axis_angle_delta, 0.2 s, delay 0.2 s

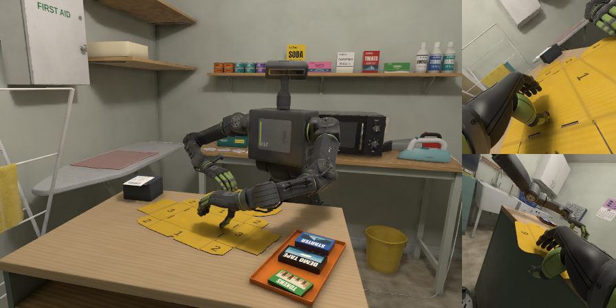R 301 -92 6, 0 58 -81, 36 76 54, 51, tips 15 14 124, 21 80 126, 4 80 125, -13 81 121, -28 83 109. L 612 68 35, 0 -49 -87, -10 87 -49, 51, tips 15 -14 124, 21 -80 125, 4 -80 125, -12 -81 122, -27 -83 109. Base. Camera 1331 649 445, -79 -57 -21, -59 81 1

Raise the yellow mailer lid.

right position: -0.1 0.0 -0.4; rotation: 0.99 -0.15 0.00 0.7; gripper: 5.1; thumb: 0.0 0.0 0.0; index: 0.0 0.0 0.0; middle: 0.0 0.0 0.0; ring: 0.0 0.0 0.0
left position: 0.0 0.0 -0.2; rotation: 0.61 -0.17 0.77 0.1; gripper: 5.1; thumb: 0.0 0.0 0.0; index: 0.0 0.0 0.0; middle: 0.0 0.0 0.0; ring: 0.0 0.0 0.0
base: 0.0 0.0 0.0
